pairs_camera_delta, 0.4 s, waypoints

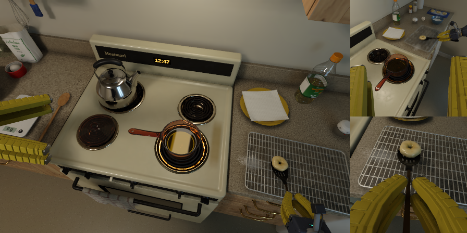R 385 270 679, 13 -38 91, 99 14 -8, 5. L -259 21 430, 89 -3 46, 34 71 -62, 110. Camera 816, 0 -55 -83

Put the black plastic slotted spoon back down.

R: position x=+8 y=-74 z=-24 rotation rx=-27.7 ry=-3.7 rz=+2.2 grip=-5 | L: position x=+0 y=+0 z=+0 rotation rx=+0.0 ry=+0.1 rz=+0.0
